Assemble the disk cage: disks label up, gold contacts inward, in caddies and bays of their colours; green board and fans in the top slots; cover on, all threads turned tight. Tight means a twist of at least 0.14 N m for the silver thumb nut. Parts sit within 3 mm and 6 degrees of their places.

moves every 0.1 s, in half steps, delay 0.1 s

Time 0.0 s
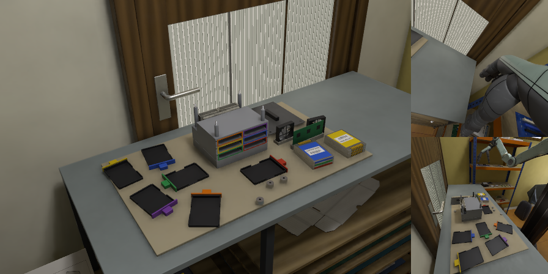C532 R671580503500600500471500596115t519487648i527625649m505626650r484626645e646574418

hold
Rm500498500
Ri497500500m500477498r500488501
Ri495500500m501448482r500451492
Ri493500499m502435455r502429465
Rm502451449r503438437
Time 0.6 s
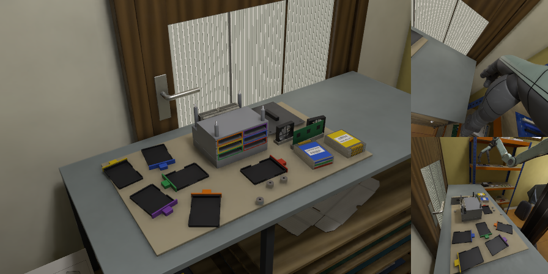C532 R671580503500600500471500596100t519487648i524625649m506588641r483594644e646574418

Rm502478463r503470443
hold
Rm501498492r500500491
Ri499500500m500500494r500500498
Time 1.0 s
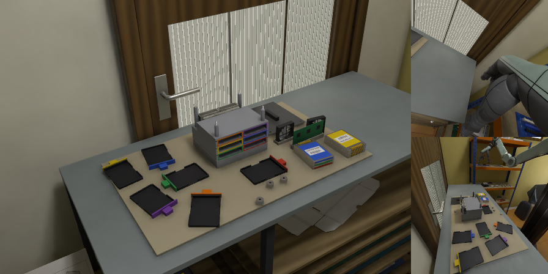C532 R671580503500600500471500596080t520487647i520621650m508553595r486548581e646574418

R491504496499504502500t500503501i500497500m500500495
R475510493499510504500t500507501i500494500
R451520488500518506500t500510501i500491500
R428530481499528508500t500511501i500491500
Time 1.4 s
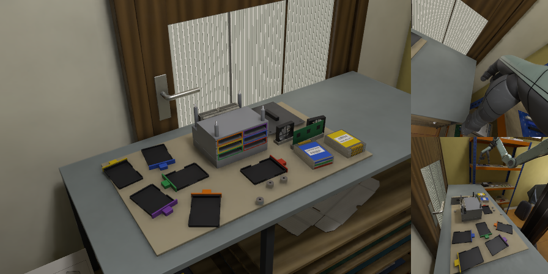C532 R668581502498600500476500597073t520492649i520615650m508553590r486548580e645576418

R411542474498536510500t500511500i500490500
R398550471499542513500t500511500i500496500
R392556469501544515500i500496500
R391560466501544515500t500503500i500495500m500500499r500500499
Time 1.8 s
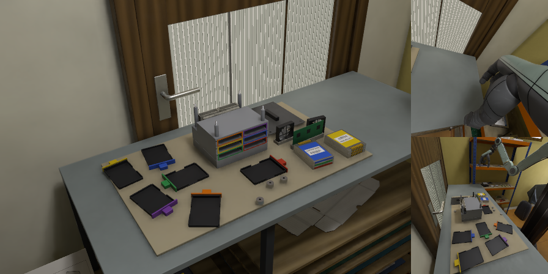C532 R647591496490599502505499600055t520505649i520606650m508553590r486548580e631592411

R393562467501544513500t500512500i501483499m500500497r500500497
R394562468503542514500t500501500i500499500m500500501r501500500
R394564468506542513500m500500501r500500501
R394566468506542513500i499509500
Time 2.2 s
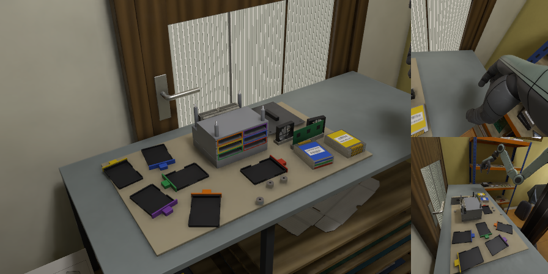C532 R623604489481598509538498593043t520512649i520597650m508552589r487548579e613608397

R394568468506542513500
R396570469506542511500
R398572469509540510500
R400572470509538510500
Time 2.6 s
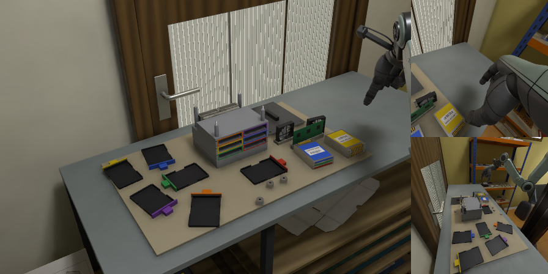C532 R600619483478595522566498575050t520508649i519604650m508553590r486548580e598618379

R405572470509538510500
R408570471510536508500
R411568474509534505500
R419564475509532505500
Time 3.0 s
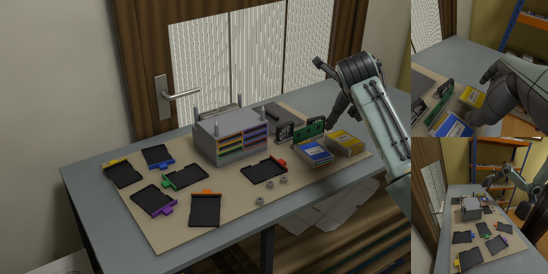C532 R579635477481592535584497554050t520508649i519604650m508553590r486548580e592622364

R433554480507526505500
R454538486505518504500
R473522492503512503500
R489510496
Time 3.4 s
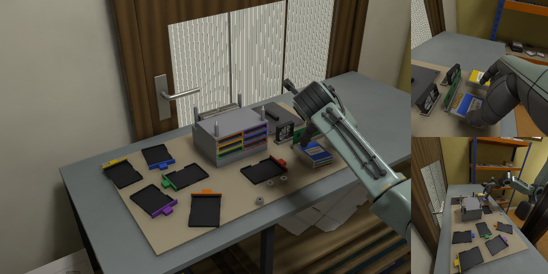C532 R567645473486589543593497538050t520508649i519604650m508553590r486548580e588622362

hold
hold
R497504503
R492510503
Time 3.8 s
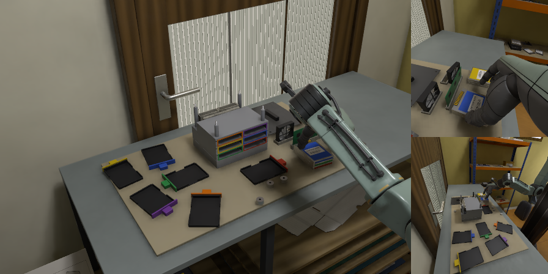C532 R566646473486589543593497537050t520508649i519604650m508553590r486548580e588622362

hold
R497502501
hold
hold
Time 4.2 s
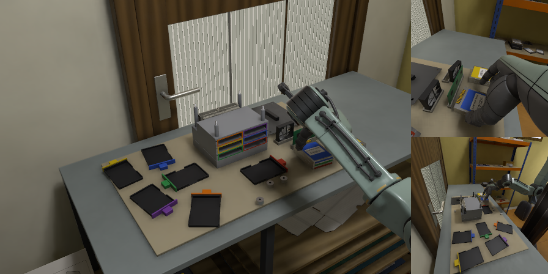C532 R564647474485589543593498537050t520508649i519604650m508552590r486548580e587622362

R502514501
R504530501
R503532499
R501526498
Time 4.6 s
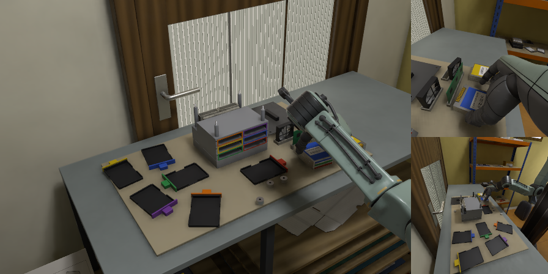C532 R565651474486589543593498537050t520508649i519604650m508553590r486548580e588622362

R500516500
hold
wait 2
Rt500503500i500496500
Rt500505500i500495500
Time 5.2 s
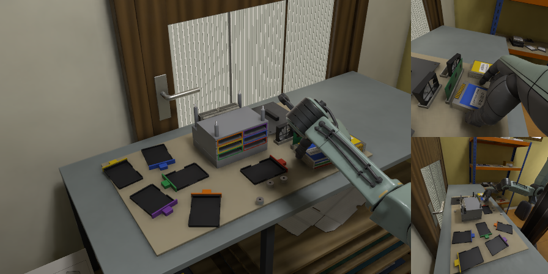C532 R565654474485589543593498537050t520508649i519604650m508553590r486548580e588622361

Ri500495500
Rt500504500i500495500
Rt500499500i500495500
Ri500495500
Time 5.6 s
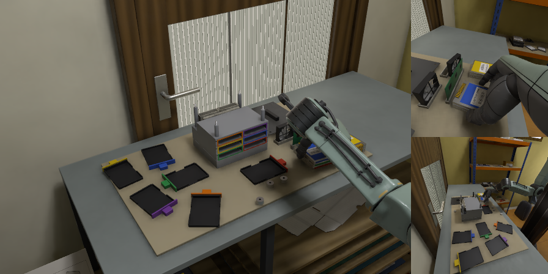C532 R565654474485589543593498537043t520513649i519597650m508553590r486548580e588622361

Ri500495500
Ri500495500
Rt500507500i501495500m500500499r500500499
Rt500515499i501489499m500500496r500500496
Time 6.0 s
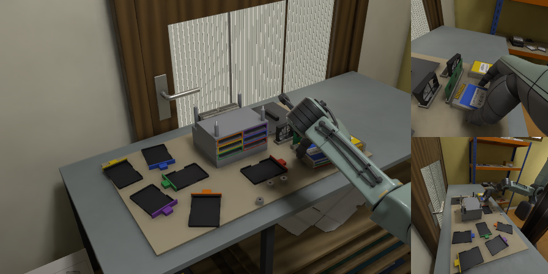C532 R565654474485589543593498537043t520510649i519593650m508552589r486548580e588622361

Rt501522498i502483497
Rt501519498m500500496r500500496
Rt501521498i502480497m500500496r500500497
Rm500500496r500500497
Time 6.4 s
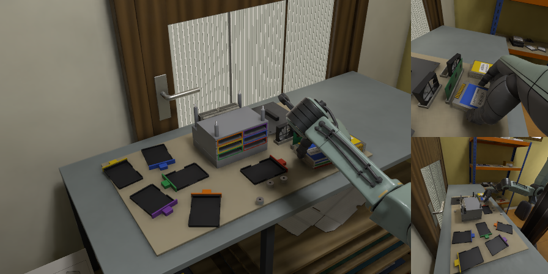C532 R565654474485589543593498537040t520513649i519592650m508553585r486549576e588622361

Rm500500496r500501497
Rm500500496r500501497
hold
R498490499m500500497r500501497
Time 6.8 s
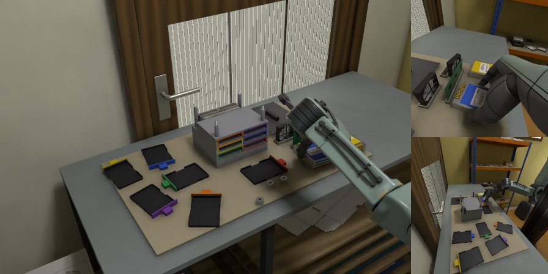C532 R565654474485589543593498537040t519513649i519592650m508553580r486550572e588622361

R496474499m500501497r500501497
R479464488499500502500
R449468472t502521498m500501498r500501498
R418474456497500501500
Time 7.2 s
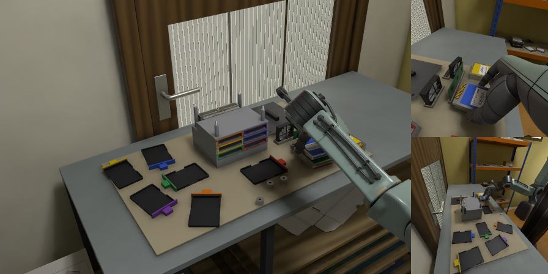C532 R562649472485589543593499537040t519513649i519592650m508554577r486551569e587622362

R397478445
R385484443496500500500
R382488444
R379490447495500502500
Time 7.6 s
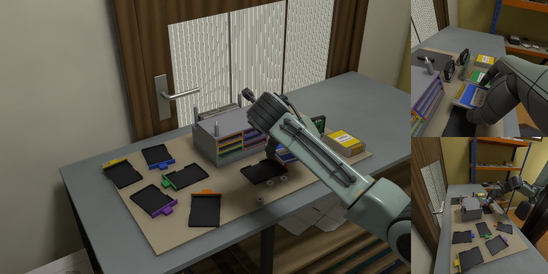C532 R539644460485590541593499536040t519514649i519592650m508554576r486551568e580621363

R378492449
R377494453497498503500
R373496457495498502500
R372496470
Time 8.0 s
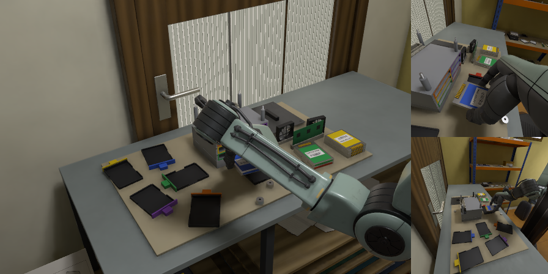C532 R512643449484590540593501536040t519514649i519592650m508554576r486551568e566617366

R372496487495500502500
R382498501
R394498515497498503500
R408498522497498503500
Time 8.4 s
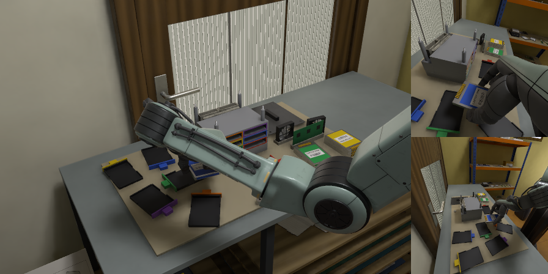C532 R486643447484591538593502536040t519514649i519592650m508554576r486551568e546606372

R425496527497498503500
R437498529
R447500531
R458498527499500504500
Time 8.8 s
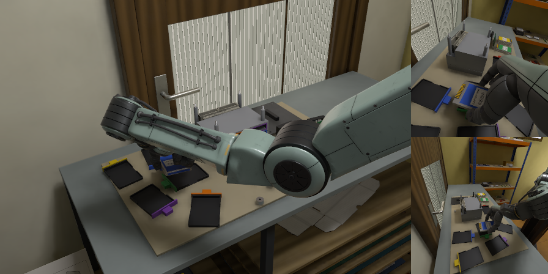C532 R469642453483592536593503536040t519514649i519592650m508554576r486551568e530592378

R471498521
hold
hold
hold
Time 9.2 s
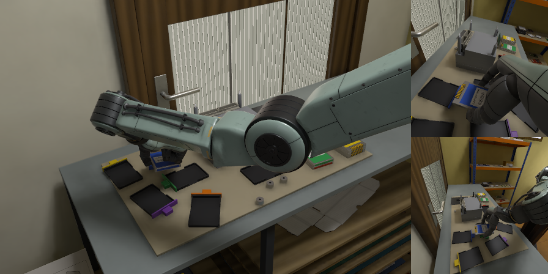C532 R464642456482592536593504536040t519514649i519592650m508554576r486551568e524583382

hold
B502500500
B512500500
R499500502 B526500500
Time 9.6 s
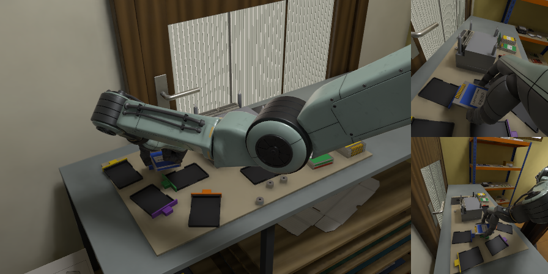C532 R464642457482592536593505536040t519514649i519592650m508554576r486551568e524583382

B538500500
B545500500
R498504506498500499500 B547500500
B542500500
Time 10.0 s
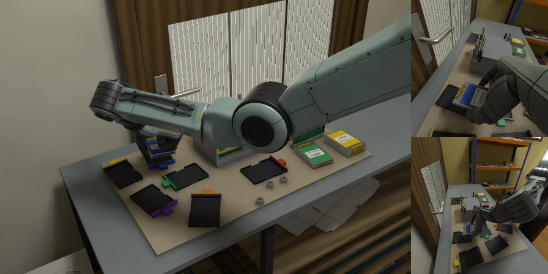C532 R459643474482592536593505536040t520514649i519592650m508554576r486551568e520583397

B531500500
B516500500
hold
hold
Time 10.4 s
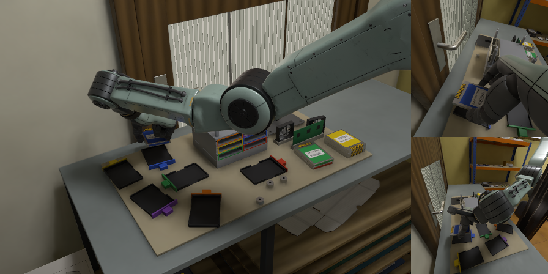C532 R455643485482592535593505536040t520514649i519592650m508554576r486551568e515583410

hold
hold
hold
hold
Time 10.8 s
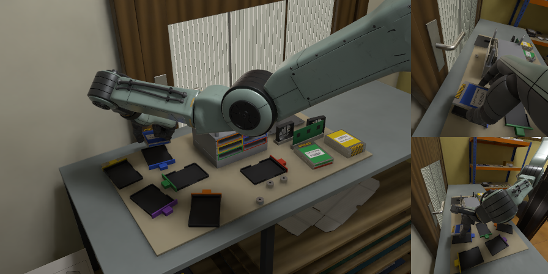C532 R456642484482592535593504536040t520514649i519592650m508554576r486551568e515583410

hold
hold
hold
hold
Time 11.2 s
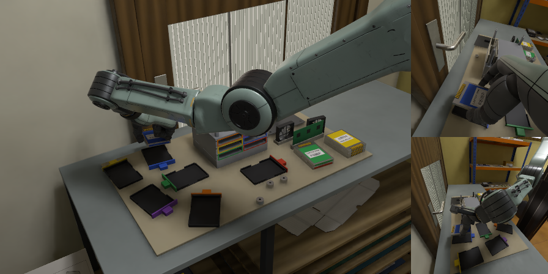C532 R456642484482592535593504536040t520514649i519592650m508554576r486551568e515583410

R499506502
R500518500e500518500
R501534498e500538500
R503544499e501546498
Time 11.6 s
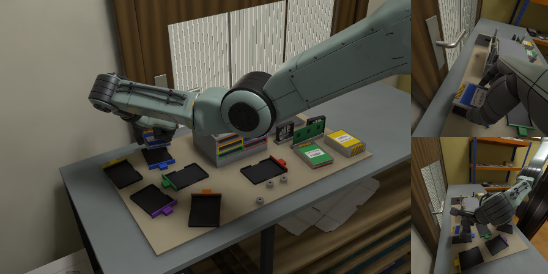C532 R456645484482592535593504536040t520514649i519592650m508554576r486551568e515584410

R499540502e500542500
R499532502e500538500
R500514500e500522500
hold
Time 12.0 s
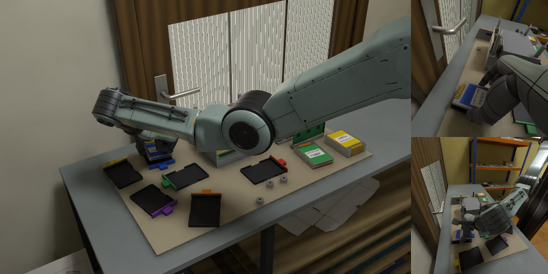C532 R456654484482592535593504536040t520514649i519592650m508554576r486551568e515593410

R501498498
hold
hold
R497508501
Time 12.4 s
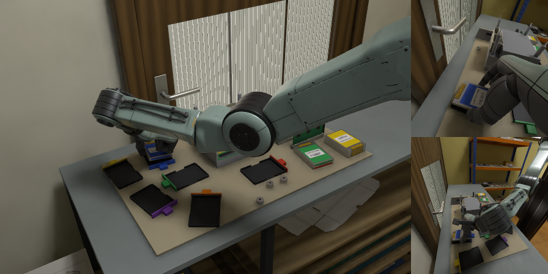C532 R456653484482592535593505536040t520514649i519592650m508554576r486551568e515594410

R496514500
R497512501
R500510500
R503506503
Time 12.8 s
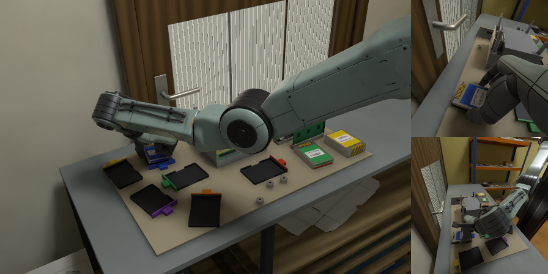C532 R455656484482592535593504536040t520514649i519592650m508554576r486551568e514593410

R502502505
R502504505504500501500
R501504503507500503500
R500506500508500501500
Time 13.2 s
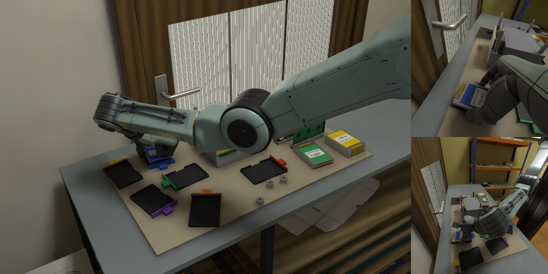C532 R455656485481591537593504536040t520513649i519592650m508554576r486551568e515593411

R500508500506500500500
R499510502505498498500
R501512503504498495500
R499514502502500494500
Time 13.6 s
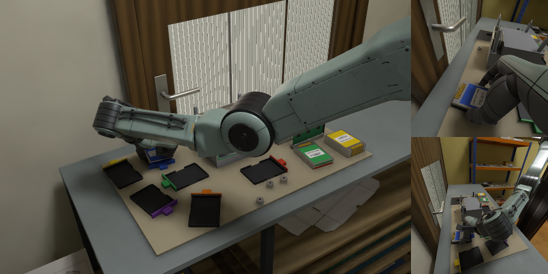C532 R455657485483589542593501537040t520513649i519592650m508554576r486551568e515594409

R499514504502500494500
Rt500520498
hold
hold
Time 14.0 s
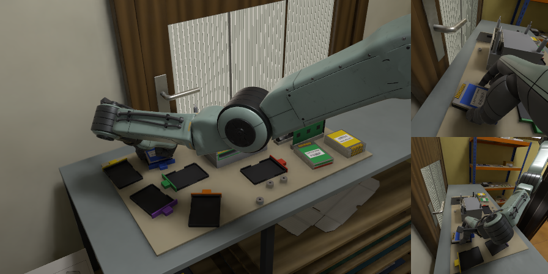C532 R455657485484589543593499537040t519514649i519593650m508554576r486551568e513591409

R503506503
R504498501500502496500
R500492500496502499500
R498486499493502502500
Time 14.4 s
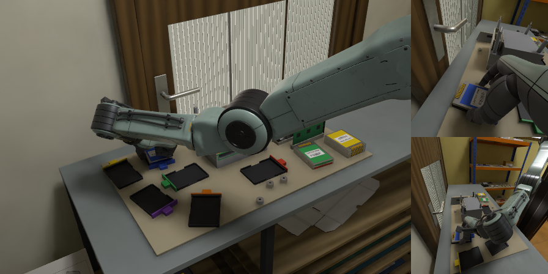C532 R455657485484589542593499537040t519514649i519593650m508554576r486551568e513592409

R499482497492500503500
R499484497492500503500
R498492499495500502500
hold
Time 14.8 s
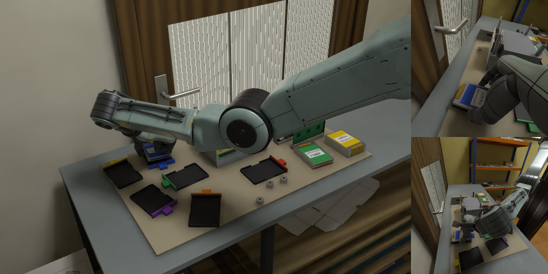C532 R454653484482591537593504537040t519514649i519593650m508554576r486551568e514592410

hold
hold
R501504498500502500500
R499512497500504500500
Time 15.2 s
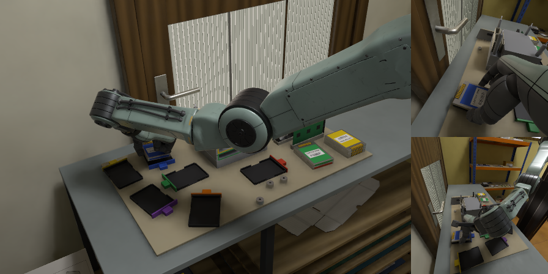C532 R454654484482591536593504537040t519514649i519593650m508554576r486551568e514592410

R498514499
R499510502
R503506503
R504502506
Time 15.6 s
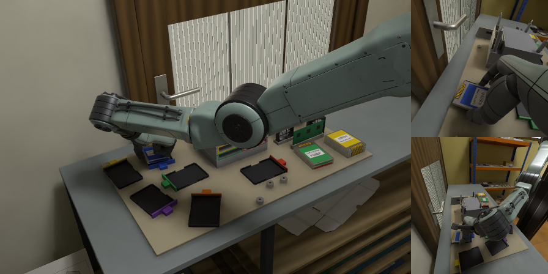C532 R454656484483591537594504535040t519514649i519592650m508554576r486551568e512590411

R502504505503500503500
R499504502507500505500
R501504498507500503500
R500506500506500500500
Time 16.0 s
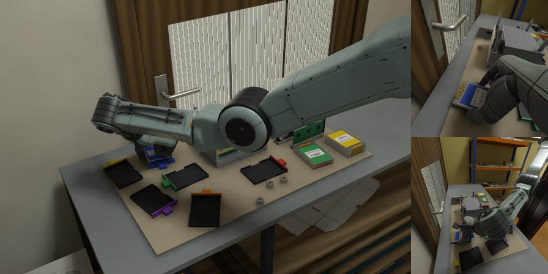C532 R454656485481590540594504535040t519514649i519592650m508554576r486551568e514592410

R498508499505500498500
R497510501504500495500
R499512502503500493500
R499512502502498494500t502520498
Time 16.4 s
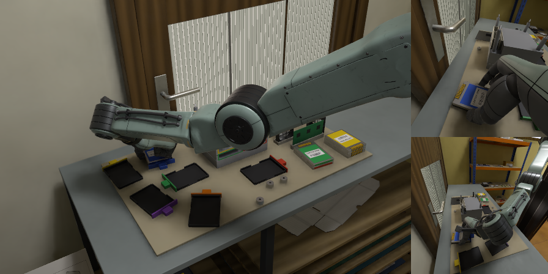C532 R454657485484589544594500535040t519514649i519592650m508554576r486551568e512590410

hold
R501514503500500496500
hold
hold
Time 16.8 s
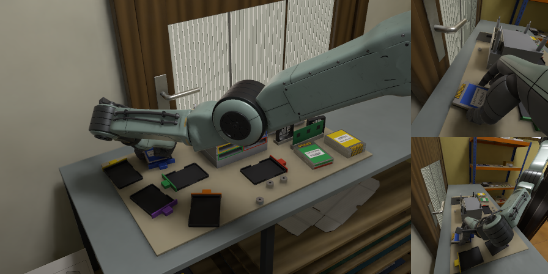C532 R454657485484589543593499536040t519514649i519593650m508554576r486551568e511588410

R502504501499502497500
R502496501
R501488503496502500500
R500484500492500503500
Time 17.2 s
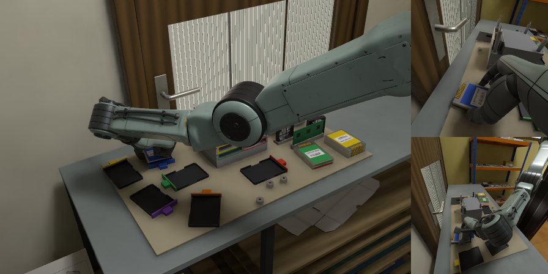C532 R454656485485589542593499536040t519514649i519593650m508554576r486551568e511589410

R501482498492500505500
R501486498492500503500
R500494500495500502500
hold
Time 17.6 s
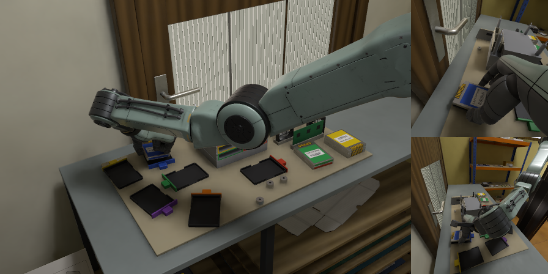C532 R454653485482591537593505536040t519514649i519593650m508554576r486551568e513590411

R500500500
hold
hold
R501506498501498498500
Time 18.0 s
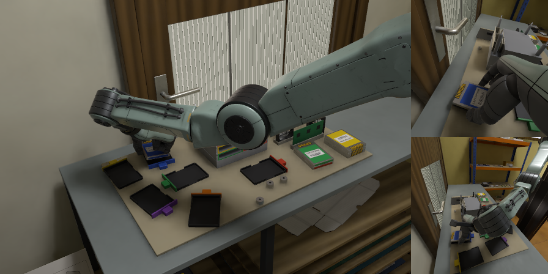C532 R454653485481591536593505535040t519514649i519593650m508554576r486551568e513591411

R499514497501498496500
R499516497
R500510500
R503504503
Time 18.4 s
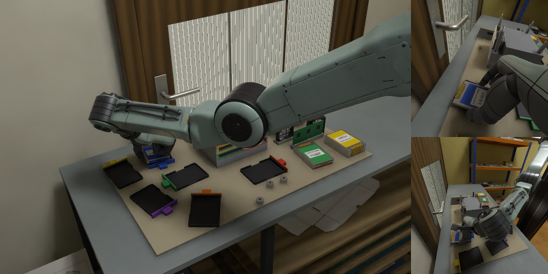C532 R454656484483591537593503536040t519514649i519593650m508554576r486551568e512589411

R503504508
R503506508502500501500
R501506503506500502500
R500504500507500503500
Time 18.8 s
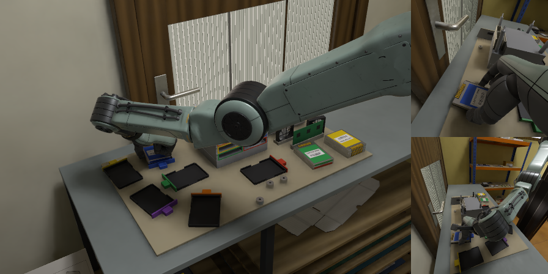C532 R454656485483591538593503536040t519514649i519592650m508554576r486551568e512589411

R500506500507500503500
R500508500504500500500
R497512501504500495500
R497512501503500493500
